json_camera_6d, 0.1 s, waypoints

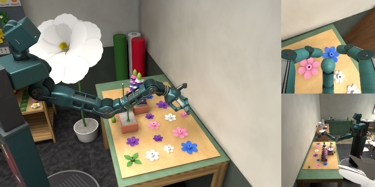R 243 101 1253, 65 76 7, -59 55 -59, 32, tips 0 -22 144, 25 15 152, 19 -11 99. Base. Camera 1731, -1 -84 -55
{"arm": {"position": [0.243, 0.101, 1.253], "rotation": [0.486, -0.342, -0.805, -0.587, 0.555, -0.590], "gripper": 0.032, "thumb": [0.000, -0.022, 0.144], "index": [0.025, 0.015, 0.152], "middle": [0.019, -0.011, 0.099]}, "base": [0.000, 0.000, 0.000]}

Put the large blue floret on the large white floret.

{"arm": {"position": [0.263, 0.217, 1.262], "rotation": [0.458, -0.358, -0.813, -0.622, 0.524, -0.582], "gripper": 0.031, "thumb": [0.000, -0.021, 0.144], "index": [0.025, 0.015, 0.152], "middle": [0.019, -0.011, 0.100]}, "base": [0.000, 0.000, 0.000]}
